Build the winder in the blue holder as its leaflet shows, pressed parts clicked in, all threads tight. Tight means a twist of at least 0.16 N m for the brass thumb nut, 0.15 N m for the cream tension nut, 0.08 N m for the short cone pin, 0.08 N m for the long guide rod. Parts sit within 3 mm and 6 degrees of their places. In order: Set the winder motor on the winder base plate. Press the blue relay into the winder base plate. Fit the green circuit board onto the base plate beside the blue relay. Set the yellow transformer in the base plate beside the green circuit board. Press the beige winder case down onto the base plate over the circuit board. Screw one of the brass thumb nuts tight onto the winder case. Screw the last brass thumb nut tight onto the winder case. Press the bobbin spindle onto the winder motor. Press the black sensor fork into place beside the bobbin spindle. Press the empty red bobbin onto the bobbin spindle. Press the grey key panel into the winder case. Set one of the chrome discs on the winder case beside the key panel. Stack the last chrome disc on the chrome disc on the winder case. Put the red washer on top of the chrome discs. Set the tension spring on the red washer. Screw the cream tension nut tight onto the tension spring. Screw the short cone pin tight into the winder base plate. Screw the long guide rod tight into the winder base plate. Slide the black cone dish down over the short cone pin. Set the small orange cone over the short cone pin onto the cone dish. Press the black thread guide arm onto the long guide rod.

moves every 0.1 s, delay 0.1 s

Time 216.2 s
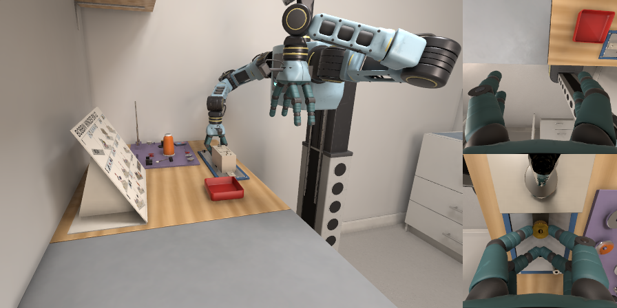C517 R489593564500600500405500470018t518484630i519518631m481505626r481495626e504517636 L543528429500600500469500595112t519566631i519434631m481434631r481566631e615495413

Rt500518492i500469484m500486492r500514492
Rt500517493i500470485m500487493r500513493
Rt500516493i500471485m500488493r500512493
R501499501499503500500t500512495i500478490m500491495r500509495
R504499502499522500500t500504499i500492498m500497499r500503499
R507498502499543500500t500501500i500501500m500500499r500500499e502499502
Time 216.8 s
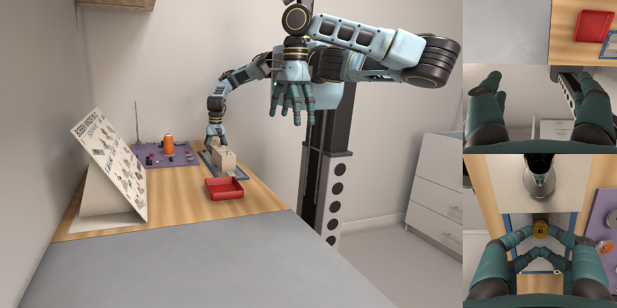C517 R489593564500600500404500473019t518483630i519518631m481506626r481495626e505517636 L543528429500600500469500595112t519566631i519434631m481434631r481566631e615495413

R510498502500560500500t500501500m500499500r500501500
R510499500500560499500t500500499m500500499r500500499
R504499500500526500500t500498499i500501499m500502500r500498500
R497500501500484500500t500497499i500503499m500504500r500496500
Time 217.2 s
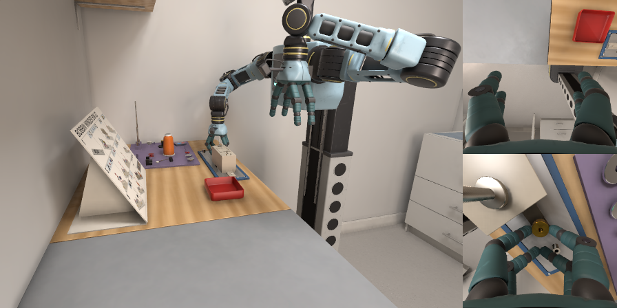C517 R492592564500600500405500532023t518481631i519521632m481507627r481493626e505517637 L543528429500600500469500595112t519566631i519434631m481434631r481566631e615495413

R492500501500449500500t500496500m500503500r500497500
R490500500500434500500t500498500i500502500
R490499498500430500500t500500501m500505501r500495501
R491500496500429500500m500508503r500492503
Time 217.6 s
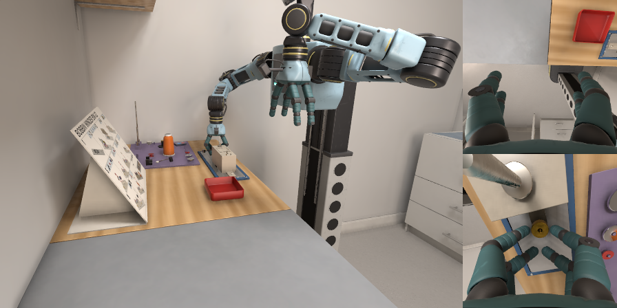C517 R490593564500600500402500483029t518478630i519523631m481511627r481490626e505517636 L543528429500600500469500595112t519566631i519434631m481434631r481566631e615495413

R492500494500429500500t500500501m500509503r500490503
R494500494500436500500t500504500i500495500m500502503r500498503
R497499498500474500500t500505500m500500502r500500502
R503499503500517500500t500505500i500495500
